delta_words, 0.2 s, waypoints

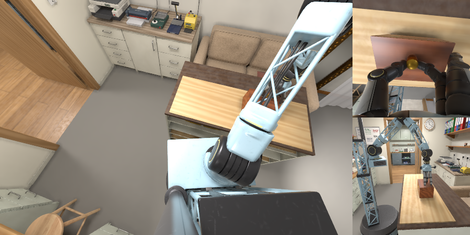R 648 787 548, 0 100 0, 96 0 -27, 20, tips 0 -21 175, 30 103 174, 0 23 177, -30 95 176. Camera 952, 0 90 43, 100 0 0

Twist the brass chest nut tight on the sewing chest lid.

R right 2 up 2 away 1 cw 8 close 20t500529485i500505497m500458478r500500500
